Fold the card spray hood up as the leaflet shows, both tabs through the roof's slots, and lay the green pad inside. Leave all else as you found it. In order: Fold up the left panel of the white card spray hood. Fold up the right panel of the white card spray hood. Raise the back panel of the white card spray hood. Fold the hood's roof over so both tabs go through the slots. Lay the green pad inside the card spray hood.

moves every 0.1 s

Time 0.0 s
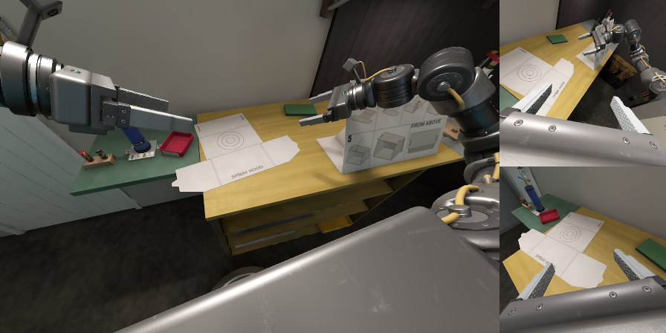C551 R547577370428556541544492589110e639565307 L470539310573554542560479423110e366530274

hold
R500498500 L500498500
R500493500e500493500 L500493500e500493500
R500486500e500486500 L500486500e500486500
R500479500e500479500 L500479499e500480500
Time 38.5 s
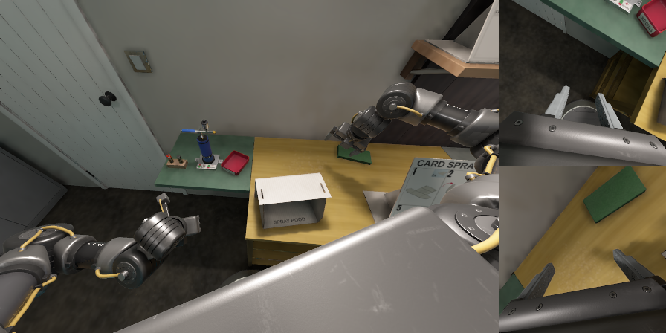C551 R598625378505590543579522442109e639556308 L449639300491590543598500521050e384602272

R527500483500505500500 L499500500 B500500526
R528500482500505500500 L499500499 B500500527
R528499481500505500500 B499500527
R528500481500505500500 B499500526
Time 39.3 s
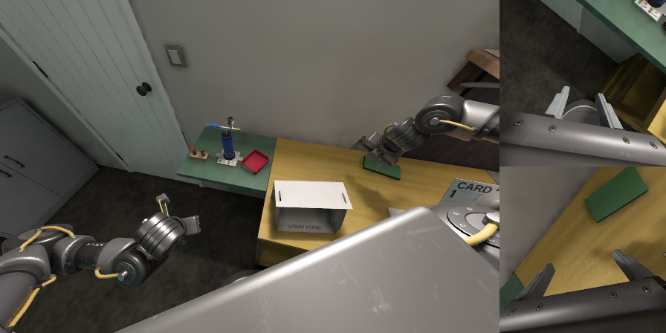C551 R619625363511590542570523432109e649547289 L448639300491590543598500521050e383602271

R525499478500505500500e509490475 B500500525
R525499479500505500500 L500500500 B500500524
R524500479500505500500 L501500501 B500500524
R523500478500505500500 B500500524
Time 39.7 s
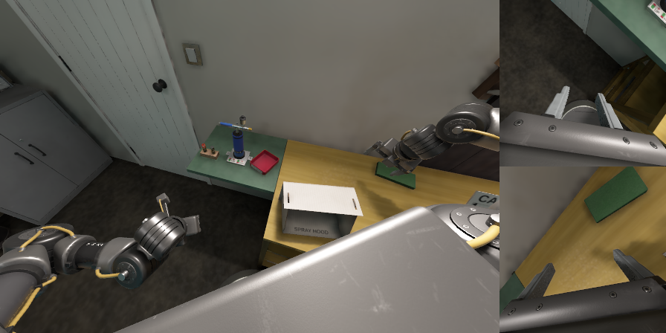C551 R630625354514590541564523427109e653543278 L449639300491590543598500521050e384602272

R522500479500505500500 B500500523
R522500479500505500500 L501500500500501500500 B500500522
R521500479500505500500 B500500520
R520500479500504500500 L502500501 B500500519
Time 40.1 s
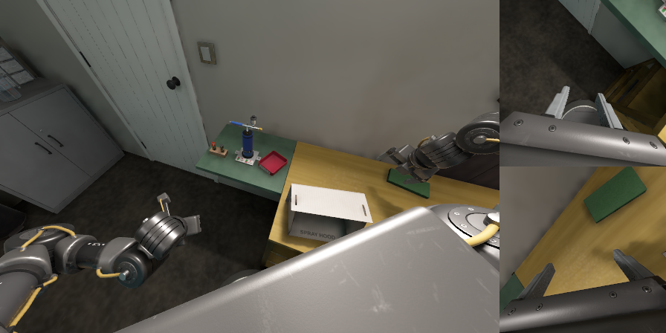C551 R638625347517590540560523423109e654538269 L449639300491590543598500520050e384602271

R519499480500504500500 B500500518
R517500481500504500500 L502500501 B500500518
R515500482500504500500 L501499501500501500500 B500500517
R514500482499503500500e500495483 L501499501 B500500515
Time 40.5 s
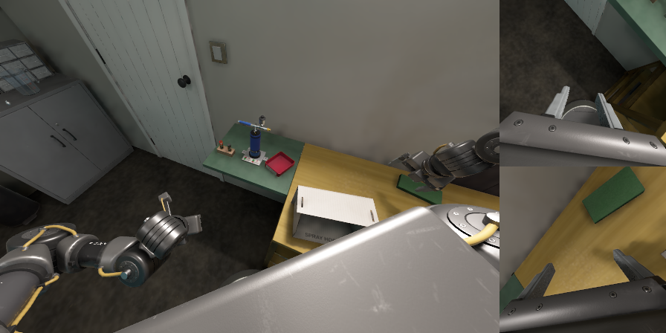C551 R645625338519590539555523420109e654534261 L449639301491590543598500519050e384602272

R514499483500503500500e500497482 L501500501 B500500513
R513500484500503500500 L503500501500501500500 B500500512
R512500486500503500500 L503500501 B500500511
R510500487500503500500 L502500501 B499500510
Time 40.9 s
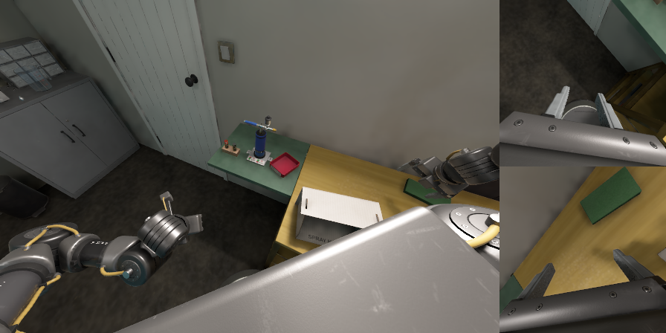C551 R650625332521590538552523417109e654533254 L450639301492590543598500518050e385603273

R509500489 L501500502 B499500508
R507500489500502500500 L502500501500501500500 B500500507
R507499491500502500500 L502500501 B501500505
R505500493 L502500501500501500500 B500500503
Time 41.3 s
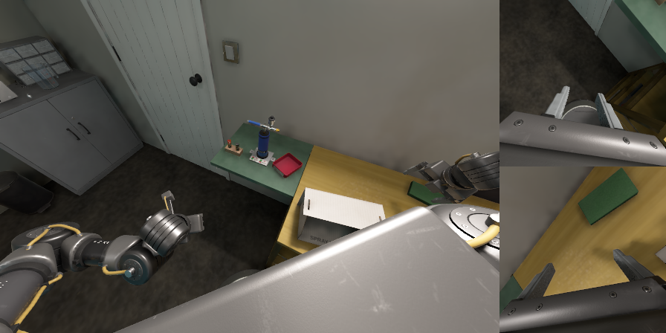C551 R653625328522590537549523416109e653531251 L451639302492590543598500517050e386603273

R505500494500501500500 L502500502
R504500494500501500500 L502500501500501500500
R503499496 L502500501
R501500498
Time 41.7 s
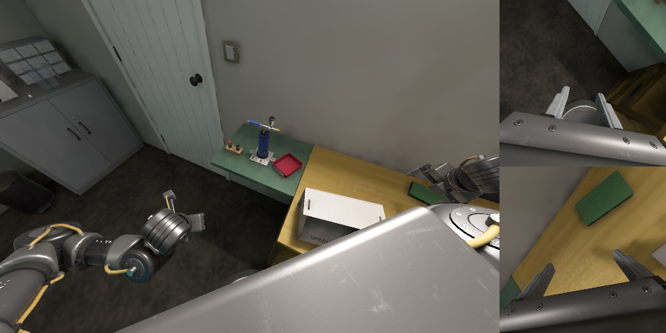C551 R655625326522590537549523416109e653530249 L452639302493590543599500516050e386603273

R500500499
L500500500
hold
hold
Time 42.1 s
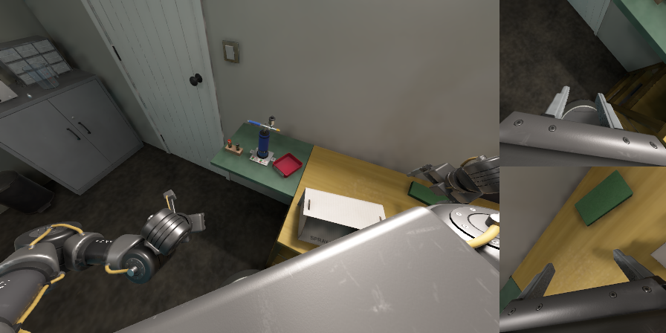C551 R655625326522590537549523416109e653530248 L452639302493590543599500516050e386603273

R505502501499504500500
R511506503499509501500
R517509505498514501500
R521511505497518501500
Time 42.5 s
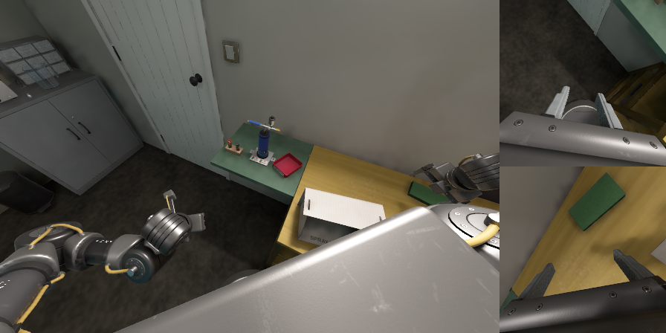C551 R659627326525591533539522411109e653531252 L452639302493590543599500516050e387603273

R523511506497520501500
R523511505497520501500
R523511505497519501500
R522511505497519501500
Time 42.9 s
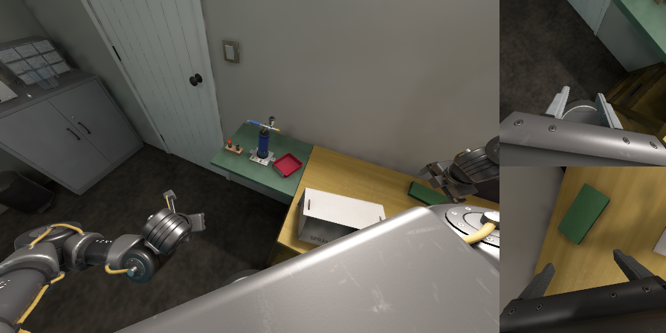C551 R668632329531593522513518403109e654534262 L452639302493590543599500516050e386603273

R522512505497519501500
R522512505497519502500
R522512506497519501500
R522511506497520501500
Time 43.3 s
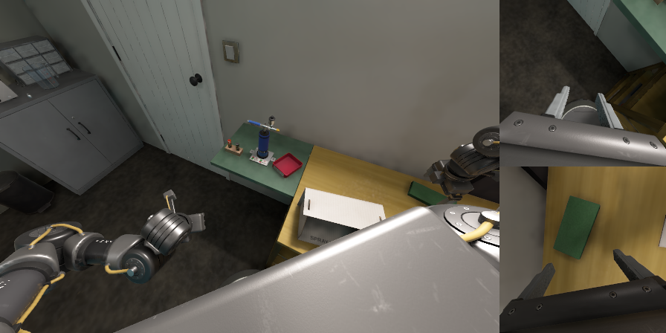C551 R678637331533594508483514402109e653539272 L452639302493590543599500516050e386603273

R522511506497520501500
R522511505497519501500
R521511505497519501500
R521511505497519501500
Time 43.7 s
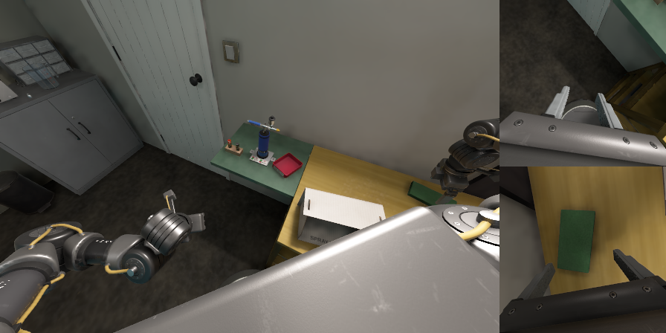C551 R687642333531595495457509410109e651546284 L452639302493590543599500516050e386603273

R521511505497519501500
R521511505497519501500
R517508505498516501500
R512506503498513500500
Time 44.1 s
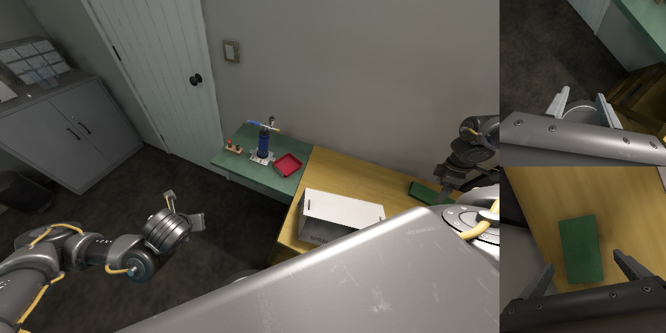C551 R694646335526595485437505423109e645556298 L452639302493590543599500516050e386603273

R507503501
R504501500
R502499500500501500500
R501499500
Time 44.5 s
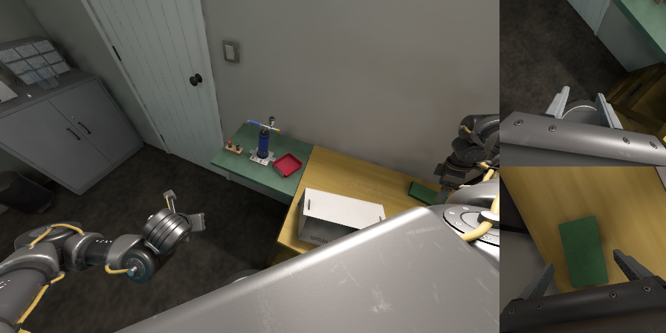C551 R695647336526595483433504426109e641560304 L452639302493590543599500516050e386603273

R500500500500500500500
hold
hold
hold
R500504500
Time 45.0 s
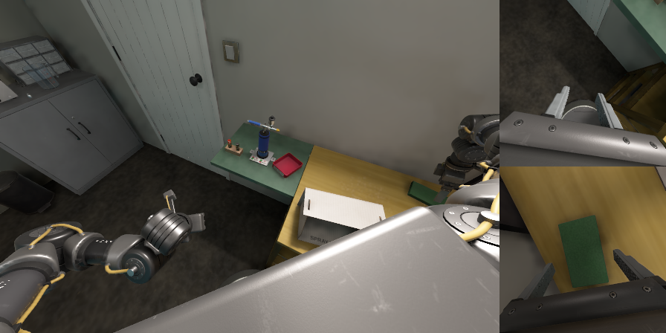C551 R695647336526595483434504425109e641560304 L452639302493590543599500516050e386603273

R500510500
R500519501
R500523501500500500497
R500523501
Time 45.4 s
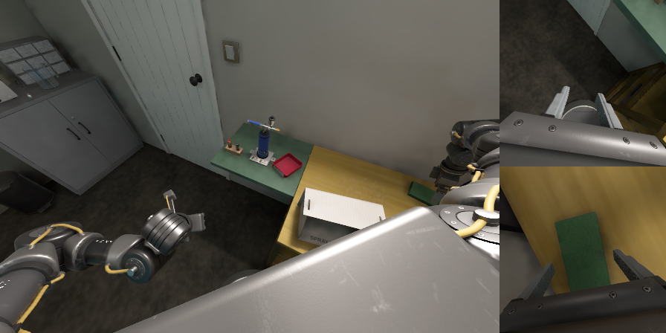C551 R695653336526595482434504425109e639565307 L452639302493590543599500516050e386603273

R500518500
R500514500500499499497
R500510499500499499497
R500506500500500500497
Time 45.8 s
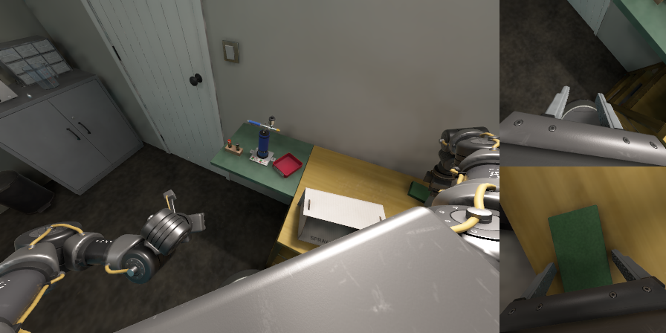C551 R695659336527595483434505425103e636570309 L452639302493590543599500516050e386603273

hold
hold
R500499500500500500497
hold
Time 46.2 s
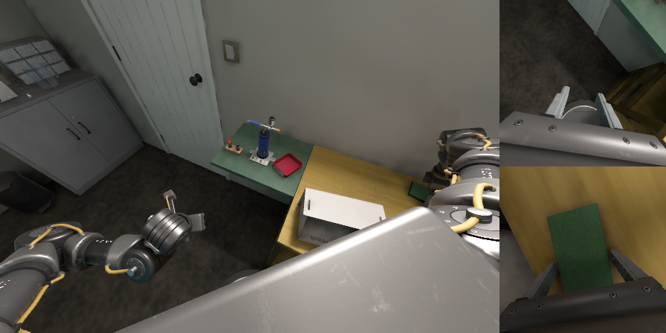C551 R696660336526595482434504425099e634571311 L452639302493590543599500516050e386603273

R500499499500500500497
hold
R500500500500500500497
Re504493495
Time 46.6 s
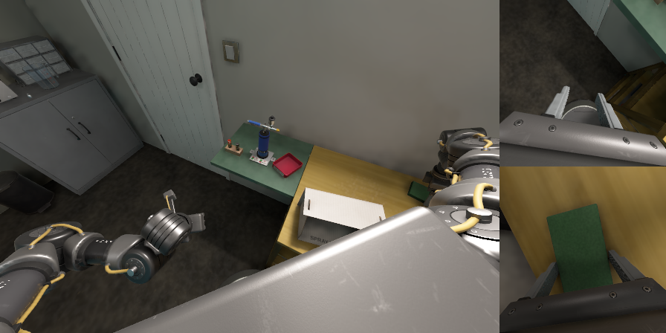C551 R695660336526595482434504425093e634571311 L452639302493590543599500516050e386603273

R500500500500500500497e504493495
R499499498500500500500e504497496
R499499500500500500497e499501500
Re499499499
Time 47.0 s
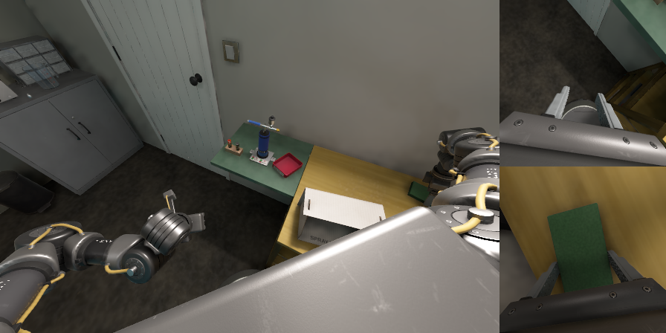C551 R695660336526595482434504425089e636570310 L452639302493590543599500516050e386603273

hold
R500500500
R500500500500500500497
hold
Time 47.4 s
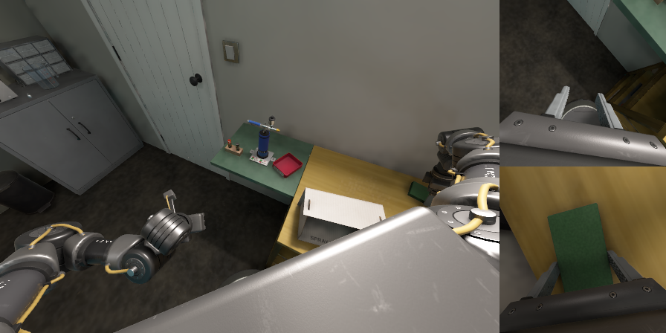C551 R695660336526595482434504425088e635570310 L452639302493590543599500516050e386603273

R500499500500500500497
hold
R499497499
R498492499
R496486500
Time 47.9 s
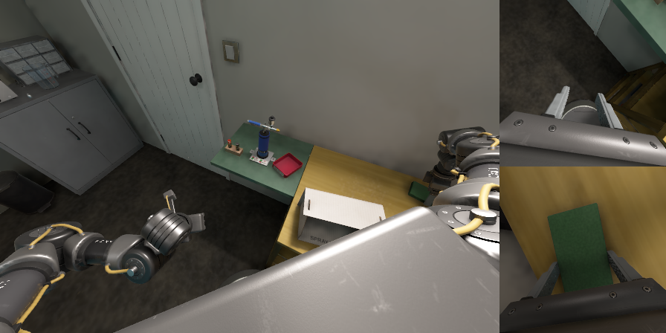C551 R695659336526595482434504425088e637568309 L452639302493590543599500516050e386603273

R488484505500497500500
R477485510500493500500
R463488518500488500500
R454491522499485500500
